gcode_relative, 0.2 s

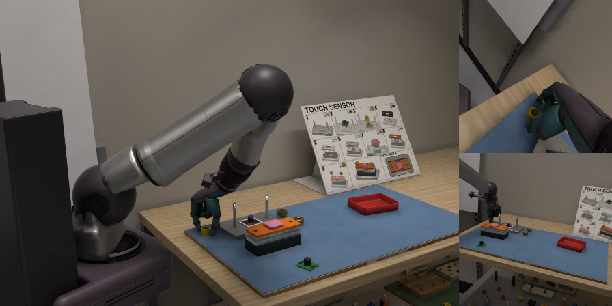R 423 95 30, 0 0 -100, -5 100 0, 18, tips 15 24 124, 15 70 125, 6 43 69, -10 41 60, -22 40 54. Base. Camera -470 -787 571, 72 64 -26, 66 -75 -1

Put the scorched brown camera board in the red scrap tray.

G91 G1 X0.5 Y0.0 Z14.2 A0.0 B0.0 C0.0 S18.4
M100 (middle) 0.0 0.4 1.7
M100 (ring) 0.1 0.7 3.9
M100 (little) 0.1 0.0 3.6
